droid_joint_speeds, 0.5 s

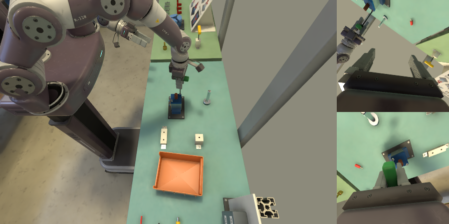R joints -28 50 24 68 -1 38 -137, 482 38 1023, 0 -1 -100, -25 -97 1, 24. L joints 68 21 63 120 -73 -69 2, 307 265 1098, 87 -24 -43, 4 91 -42, 94. Torso joints 903. Base. Camera 479 -482 1602, -7 53 -85, 100 4 -6

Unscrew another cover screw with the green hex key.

[0.00, -0.09, -0.02, 0.04, -0.01, 0.09, -0.42, 1.00, 0.00, 0.00, 0.00, 0.00, 0.00, 0.00, -0.01, 0.00, 0.000, 0.000, 0.000, 0.000]
